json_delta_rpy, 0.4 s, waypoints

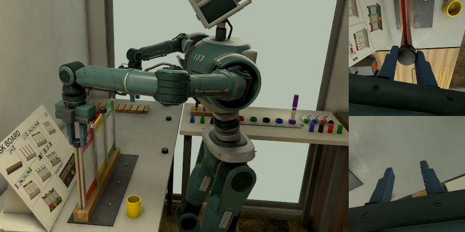R 303 -405 187, 0 0 -100, -51 -86 0, 44. L 532 247 281, 0 0 -100, -85 53 0, 29. Base. Camera 449 1257 763, -19 -91 -37, -98 19 3

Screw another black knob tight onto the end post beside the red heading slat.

{"right": {"position": {"x": 0.1, "y": 0.1, "z": 0.2}}, "left": {"position": {"x": 0.1, "y": 0.0, "z": 0.2}, "rotation": {"roll": 0.0, "pitch": 0.0, "yaw": -4.9}, "grip": 0.19}, "base": {"forward": 0.0, "left": -0.1, "turn_left": 0.0}}
